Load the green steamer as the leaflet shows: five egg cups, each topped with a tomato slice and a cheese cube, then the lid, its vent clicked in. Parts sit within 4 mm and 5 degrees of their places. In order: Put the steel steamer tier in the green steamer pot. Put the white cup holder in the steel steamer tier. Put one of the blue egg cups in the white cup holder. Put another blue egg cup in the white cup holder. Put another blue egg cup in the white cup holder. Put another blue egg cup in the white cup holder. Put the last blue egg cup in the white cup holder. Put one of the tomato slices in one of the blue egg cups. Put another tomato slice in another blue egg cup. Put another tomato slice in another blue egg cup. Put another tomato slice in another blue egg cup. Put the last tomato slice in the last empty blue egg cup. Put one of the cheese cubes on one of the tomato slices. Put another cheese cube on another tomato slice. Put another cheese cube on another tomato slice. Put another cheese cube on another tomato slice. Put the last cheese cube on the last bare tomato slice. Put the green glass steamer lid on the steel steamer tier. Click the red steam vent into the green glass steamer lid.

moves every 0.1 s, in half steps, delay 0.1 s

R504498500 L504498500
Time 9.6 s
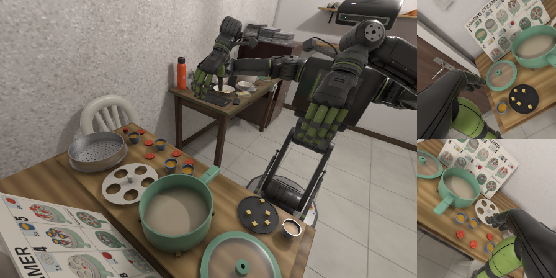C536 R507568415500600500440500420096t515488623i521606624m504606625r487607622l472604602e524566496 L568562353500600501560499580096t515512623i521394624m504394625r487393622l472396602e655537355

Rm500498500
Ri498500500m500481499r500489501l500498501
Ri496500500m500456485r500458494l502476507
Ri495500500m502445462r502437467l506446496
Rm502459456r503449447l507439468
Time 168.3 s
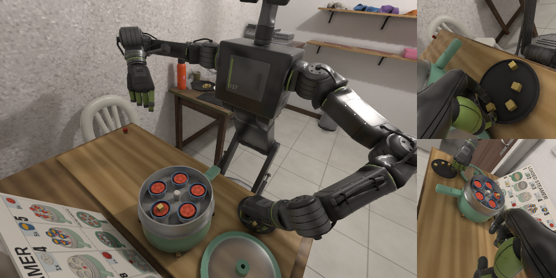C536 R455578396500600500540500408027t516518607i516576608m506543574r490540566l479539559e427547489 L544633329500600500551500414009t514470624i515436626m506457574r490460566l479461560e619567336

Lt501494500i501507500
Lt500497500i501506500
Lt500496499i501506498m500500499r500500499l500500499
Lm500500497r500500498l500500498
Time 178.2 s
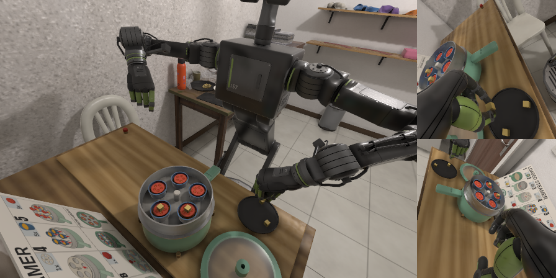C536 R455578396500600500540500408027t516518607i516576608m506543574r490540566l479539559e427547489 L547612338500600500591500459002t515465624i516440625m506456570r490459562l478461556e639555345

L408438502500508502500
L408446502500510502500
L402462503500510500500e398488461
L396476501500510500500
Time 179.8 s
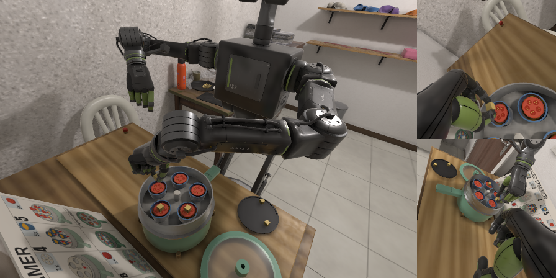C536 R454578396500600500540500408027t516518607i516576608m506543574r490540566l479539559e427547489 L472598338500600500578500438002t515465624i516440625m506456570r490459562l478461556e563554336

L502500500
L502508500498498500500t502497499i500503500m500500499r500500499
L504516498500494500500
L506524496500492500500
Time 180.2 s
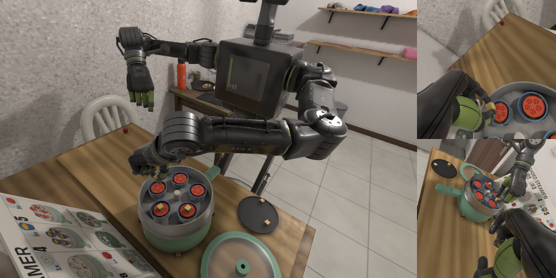C536 R454578396500600500540500408027t516518607i516576608m506543574r490540566l479539559e427547489 L472599338500600499579500438002t515465624i516440625m506456570r490459562l478461556e563555336

L504528494500494500500
L504524496
L504516500500498500500t499498500i500502499
Lt500499500i500501500
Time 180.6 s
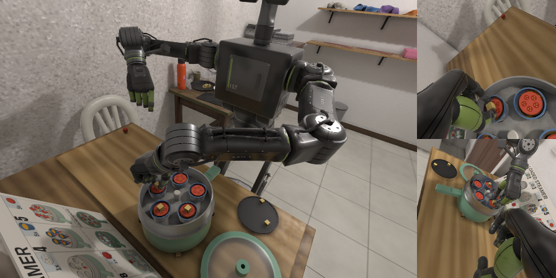C536 R454578396500600500540500408027t516518607i516576608m506543574r490540566l479539559e427547489 L472604337500600500581500442002t516465624i516440626m507456569r490459562l478461556e564558336

Lt500501500i500499500
L502498500t501502500i500497500
hold
Lt500501500
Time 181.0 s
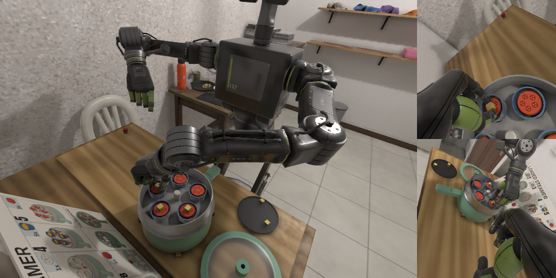C536 R454578396500600500540500408027t516518607i516576608m506543574r490540566l479539559e427547489 L472605337500600500582500442004t516466624i516439625m507456569r490459562l478461556e564558335

hold
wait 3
L506498500
hold
hold
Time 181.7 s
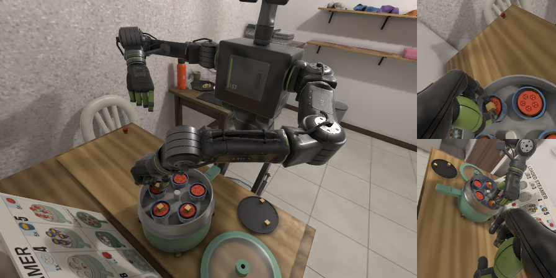C536 R454578396500600500540500408027t516518607i516576608m506543574r490540566l479539559e427547489 L472605337500600500582500442006t516467624i516437625m507456569r490459562l478461556e564558335

hold
Lt499496500i500504500m500500505r500500504l501500504
hold
Lt499496500i500505500
Lt500499499i500502499
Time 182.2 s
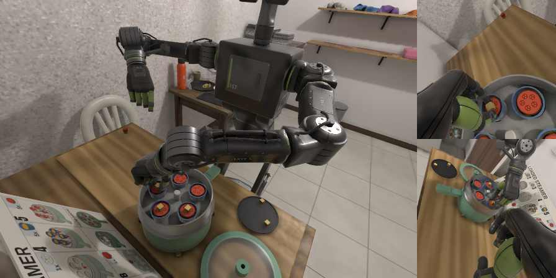C536 R454578396500600500540500408027t516518607i516576608m506543574r490540566l479539559e427547489 L473605337500600500582500442003t516465624i516439626m507456573r490459565l479461559e564558335

Lt500497499i500503499m500500499r500500499l500500498
Lt501495499i501504499m500500497r500500497
Lt500495499l500500497
Lm500500497r500500498
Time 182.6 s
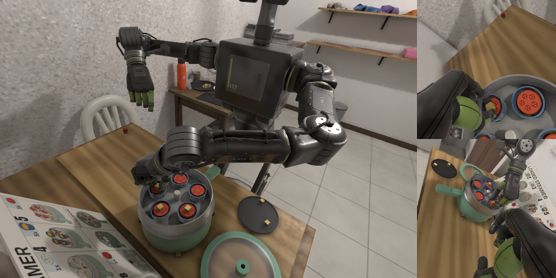C536 R454578396500600500540500408027t516518607i516576608m506543574r490540566l479539559e427547489 L473605337500600500582500442002t515465624i516440626m507456572r490459564l479461558e564558335

hold
hold
L502494502500502500500
L502492502500504500500
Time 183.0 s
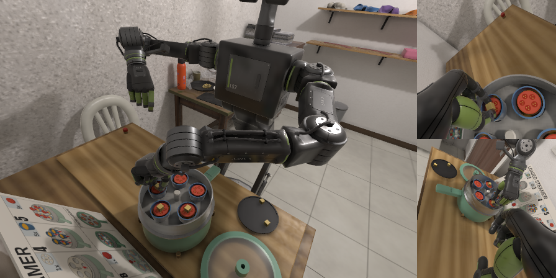C536 R454578396500600500540500408027t516518607i516576608m506543574r490540566l479539559e427547489 L473605337500600500582500442002t515464624i516440626m507456570r490459562l479461557e564558335

L502492502500506500500
L504496502500506500500
L504500502500506500500
L502504500t501497499i500503499r500500499l500500499
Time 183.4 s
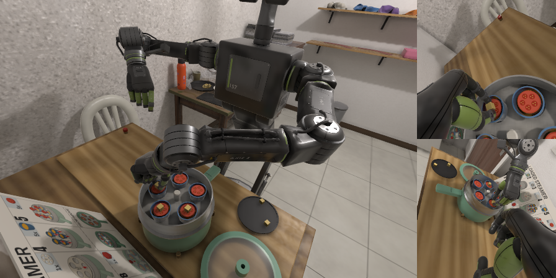C536 R454578396500600500540500408027t516518607i516576608m506543574r490540566l479539559e427547489 L473605337500600500579499439002t515464624i516440626m507456570r490460562l479461557e563558336

L502504500t500499500i500501500
Lt500501500i500499500r500500501l500500501
Lt500503500i500496500r500500501l500500501
Lt500504500i500495500
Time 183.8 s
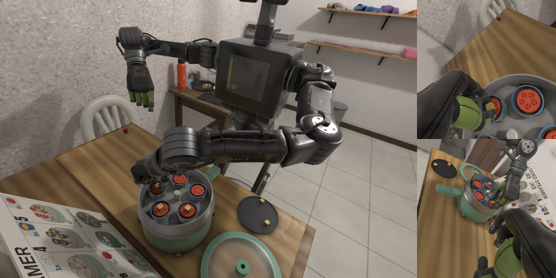C536 R454578396500600500540500408027t516518607i516576608m506543574r490540566l479539559e427547489 L472605337500600500578500438003t515466625i516439626m507456570r490460562l478461557e563558336

hold
hold
Li499497500
hold
Lt500502500
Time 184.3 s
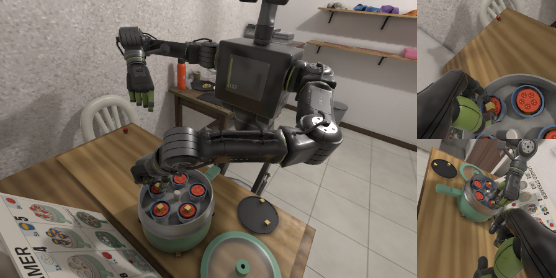C536 R454578396500600500540500408027t516518607i516576608m506543574r490540566l479539559e427547489 L472606337500600500578500438008t515468624i516435625m507456570r490460563l478461557e563558336

hold
hold
hold
L504480502
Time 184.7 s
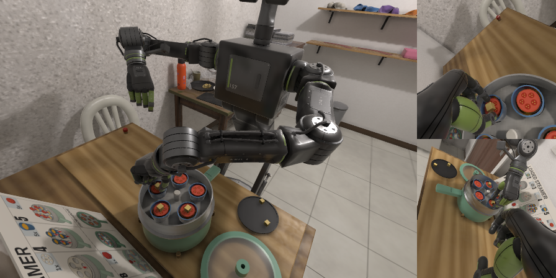C536 R454578396500600500540500408027t516518607i516576608m506543574r490540566l479539559e427547489 L472606337500600500578500438009t515469624i515434625m507456570r490460563l478461557e562558336

L510464500500498500500
L536460498500488500500i500501500m500500501r500500501e541474482
Re500496502 L568466495500476500500i500502500m500500502r500500502l501500501
L590478494502466502500m500501503l501500502
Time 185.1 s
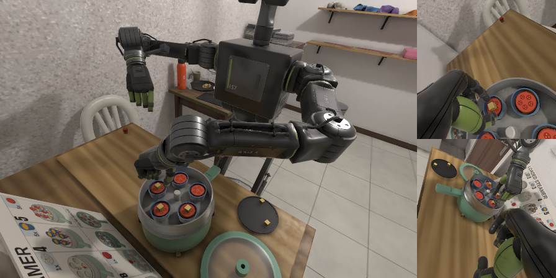C536 R454579396500600500540500408027t516518607i516576608m506543574r490540566l479539559e427548489 L477599337501600499582499443010t515470624i515434626m507456570r490460563l478461557e567555334

L596490493502464502500m500501503r500500502
L598504495502464500500m500500502
L594500495502462500500r500500501l500500501
L594498495502464500500m499500501
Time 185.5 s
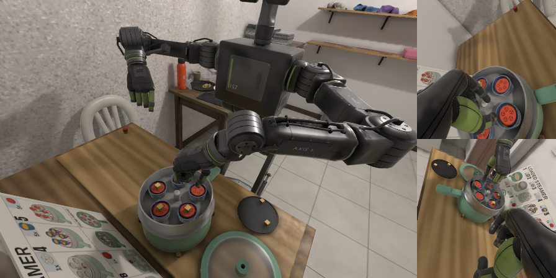C536 R455578396500600500540500408027t516518607i516576608m506543574r490540566l479539559e427547489 L498598335500600500595500468009t515470624i515435626m507457573r490460565l479461559e592552330

L596498495500464500500
L596500495500464498500
L594502495502464498500
L590510494502464500500
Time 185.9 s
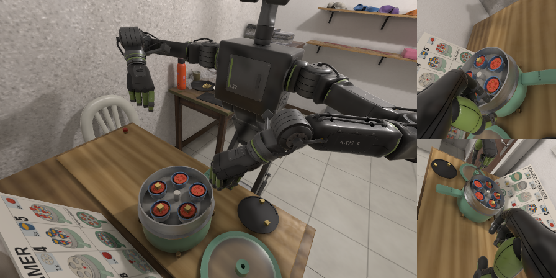C536 R454578396500600500540500408027t516518607i516576608m506543574r490540566l479539559e427547489 L519598333500600500600500496009t515470624i515436626m506457574r490460566l479461560e616551333

L586518494500464500500
L582532494500464500500
L578544496502462498500
L574552496500462498500
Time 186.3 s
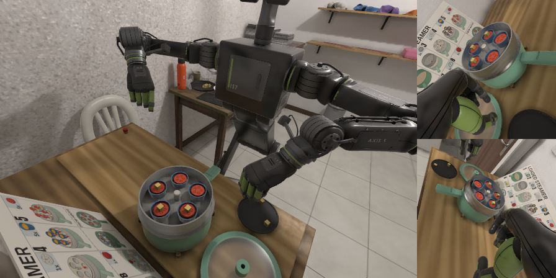C536 R455578396500600500540500408027t516518607i516576608m506543574r490540566l479539559e427547489 L538604331499600500597501524009t515470624i515436626m506457574r490460566l479461560e636552343

L572558495500464500500
L562562497500466500500
L550562498500466500500
L528550499500474500500
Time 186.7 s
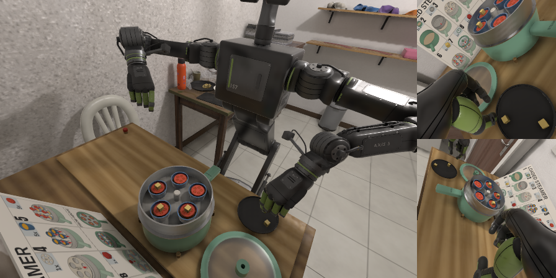C536 R455578396500600500540500408027t516518607i516576608m506543574r490540566l479539559e427547489 L553617330500600500587500550009t515470624i515436626m506457574r490460566l479461560e647552352

L508536500500484500500
L500518502
hold
hold
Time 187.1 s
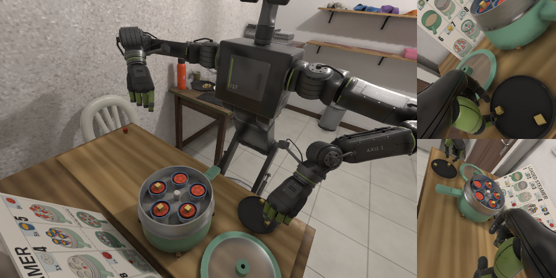C536 R454578396500600500540500408027t516518607i516576608m506543574r490540566l479539559e427547489 L555624330499600500581500559009t515470624i515436626m506457574r490460566l479461560e648553353

hold
hold
L500498500500498500500
L498498500
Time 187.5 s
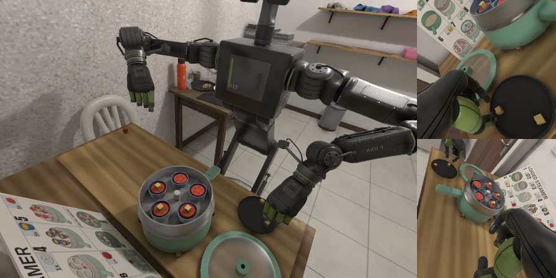C536 R455578396500600500540500408027t516518607i516576608m506543574r490540566l479539559e427547489 L555624330500600500581500559009t515470624i515436626m506457574r490460566l479461560e648553353

hold
hold
hold
L500508502
L500518502500502500500
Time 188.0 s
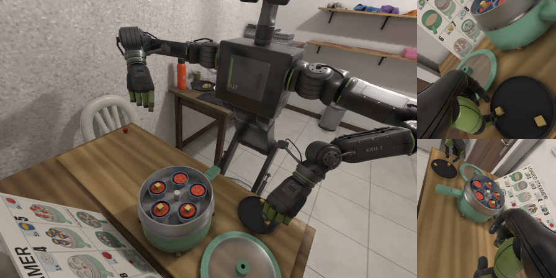C536 R455578396500600500540500408027t516518607i516576608m506543574r490540566l479539559e427547489 L554624330500600500580500559009t515470624i515436626m506457574r490460566l479461560e648554352

L502528502
L502534502
L500530502498500500500
L500522502
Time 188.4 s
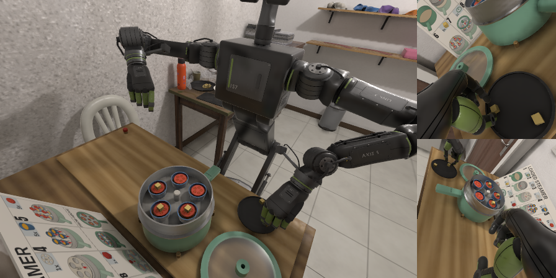C536 R454578396500600500540500408027t516518607i516576608m506543574r490540566l479539559e427547489 L554630330500600500581500559009t515470624i515436626m506457574r490460566l479461560e646555351

hold
L502500502
hold
Lt500495500i500505500
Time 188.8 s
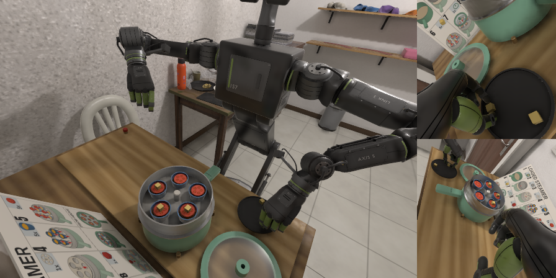C536 R455578396500600500540500408027t516518607i516576608m506543574r490540566l479539559e427547489 L554633330500600500581500559009t515470624i515436626m506457574r490460566l479461560e646556351

hold
Lt500495500i500506500
Lt500495500i501506500
Lt500498499i500503499
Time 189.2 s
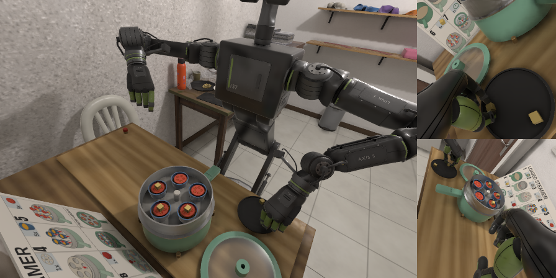C536 R454578396500600500540500408027t516518607i516576608m506543574r490540566l479539559e427547489 L554633330500600500581500559003t515466625i515440626m506457574r490460566l479461560e646556351

Lt501496498i501504498m500500498r500500499l500500499
Lm500500497r500500497l500500498
Ll500500497
Lt500497499i500503499m500500497r500500497
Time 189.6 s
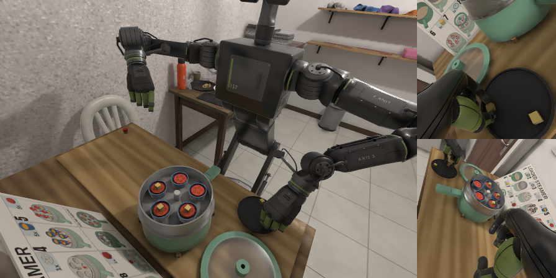C536 R454578396500600500540500408027t516518607i516576608m506543574r490540566l479539559e427547489 L554633330500600500581500559002t515466624i516441625m506457572r490460564l478461558e646556351

hold
hold
L502484502
L500466502
L494440502
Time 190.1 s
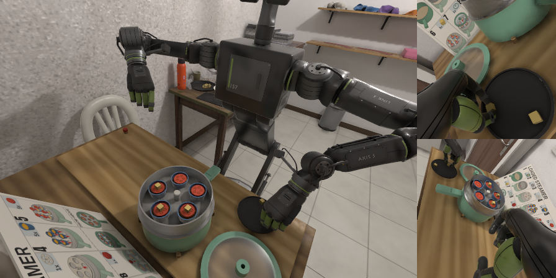C536 R455578396500600500540500408027t516518607i516576608m506543574r490540566l479539559e427547489 L555632330500600500581500559002t515466624i516441625m506456570r490460562l478461556e646556351

L484420503500498500500
L460416508500494500500
L435424511502490498500e450498454
L423432512502490498500e429496442
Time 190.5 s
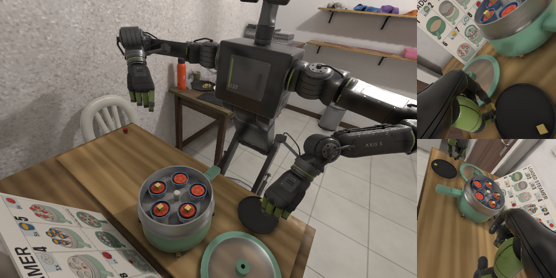C536 R455578396500600500540500408027t516518607i516576608m506543574r490540566l479539559e427547489 L550616330499600499580501561002t515466624i516441625m506456570r490460562l478461556e645554350

L419434510500488500500e417490442
L417440512500488500500
L413444516500486500500
L407462516500484500500
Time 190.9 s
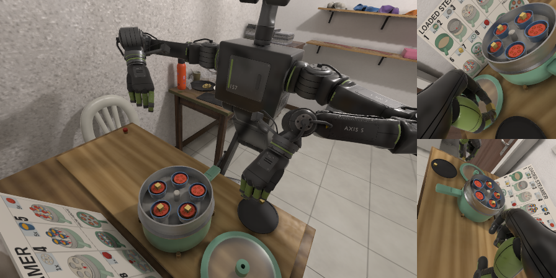C536 R454579396500600500540500408027t516518607i516576608m506543574r490540566l479539559e427547489 L532602333500600500574500567002t515466624i516441625m506456570r490460562l478461556e627552338

L401480515500484500500
L403494513500484500500
L409502512498482500500
L433504511498486500500
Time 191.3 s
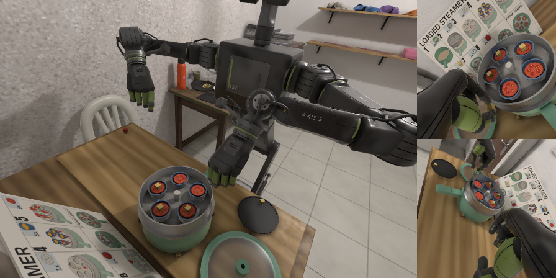C536 R454578396500600500540500408027t516518607i516576608m506543574r490540566l479539559e427547489 L511597336501600501565499576002t515466624i516441625m506456570r490460562l478461556e600551330

L460502508500492502500
L482498503
L498498502
hold
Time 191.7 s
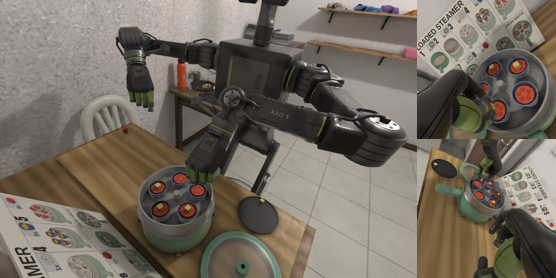C536 R454578396500600500540500408027t516518607i516576608m506543574r490540566l479539559e427547489 L499598338500600501559499581002t515466624i516441625m506456570r490460562l478461556e587552330

hold
hold
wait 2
L504498500
hold
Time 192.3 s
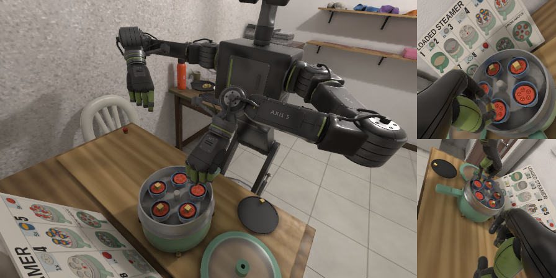C536 R454578396500600500540500408027t516518607i516576608m506543574r490540566l479539559e427547489 L500598338500600500559500581002t515466624i516441625m506456570r490460562l478461556e587552330

hold
hold
L502514498e502502500
L502528498498500500500e502510500
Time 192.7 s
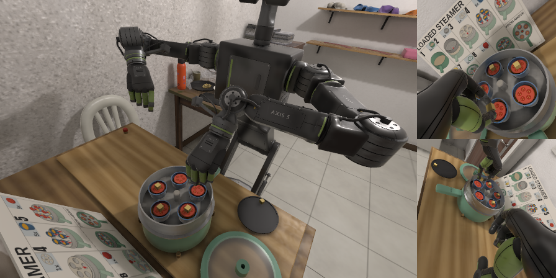C536 R454578396500600500540500408027t516518607i516576608m506543574r490540566l479539559e427547489 L500599337500600500559500581002t515466624i516441625m506456570r490460562l478461556e587552330

L502530498e502514500
L502524500i500502500e500510500
L502510500t500499500i500501500e500506500
Lt500501500i500499500
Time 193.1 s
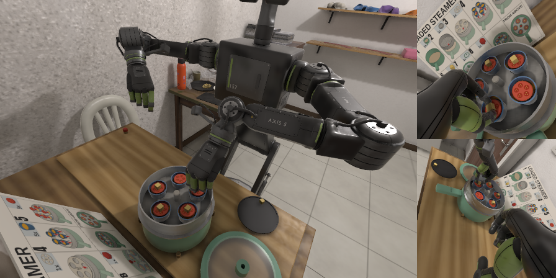C536 R454578396500600500540500408027t516518607i516576608m506543574r490540566l479539559e427547489 L500605337500600500559500581002t515466624i516441626m506456570r490460562l478461556e588554330

Lt500504500i500497499
Lt500503500
hold
Li499498500m500500502r500500502l500500501
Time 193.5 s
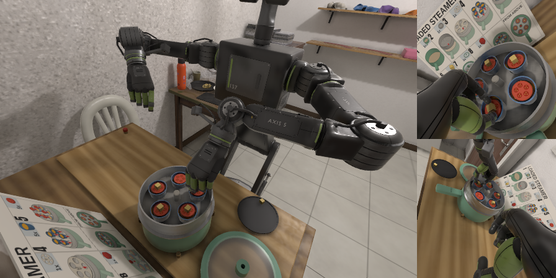C536 R454578396500600500540500408027t516518607i516576608m506543574r490540566l479539559e427547489 L500605337500600500559500581007t515469624i516439625m506456570r490460562l478461556e588555330

Li499498501l500500502
Lm500500502r500500502
Lm500500502r500500502l501500502
Lm500500502r500500502
Lm500500502
L502484500
L506468502500502500500
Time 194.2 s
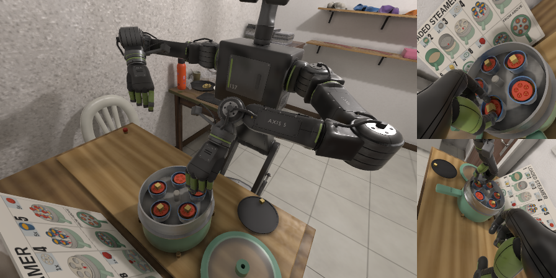C536 R454578396500600500540500408027t516518607i516576608m506543574r490540566l479539559e427547489 L500605337500600500559500581008t515470624i515436626m506457573r490460566l479461559e588555330

L520462505500514500500
L534464508500526500500
L542476510500532500500
L545492512500534500500
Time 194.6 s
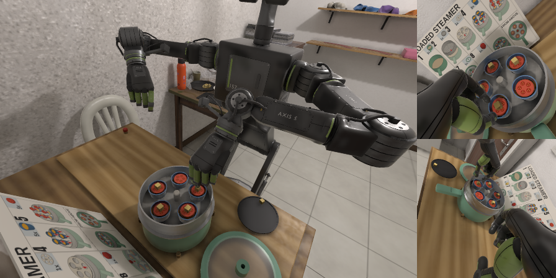C536 R454578396500600500540500408027t516518607i516576608m506543574r490540566l479539559e427547489 L503598338500600500567500574008t515470624i515436626m506457574r490460566l479461559e593552330

L545498512500536500500
L546498510500536500500t500501500
L546498510500534500500
L545500512502534500500e563494517
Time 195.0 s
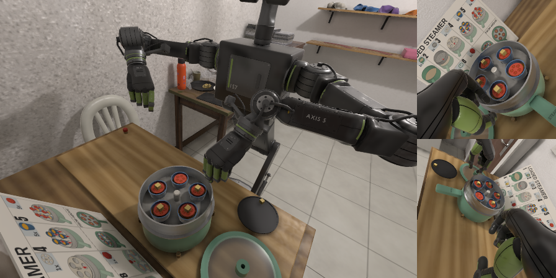C536 R454578396500600500540500408027t516518607i516576608m506543574r490540566l479539559e427547489 L513597340500600499585500553008t515470624i515436626m506457574r490460566l479461559e608552331

Re500502498 L545500512502536500500
L544502510500536500500e559494519
L544506510500536500500
L542504510500536500500
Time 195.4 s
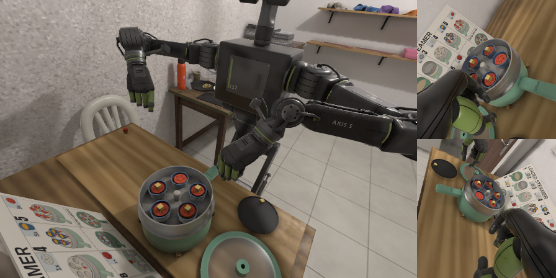C536 R454579396500600500540500408027t516518607i516576608m506543574r490540566l479539559e427547489 L523598342500600500596500529009t515471624i515436626m506457574r490460566l479461559e622551335

L540510510500536500500
L540514510500534500500
L540516510500534500500
L538518510500536500500
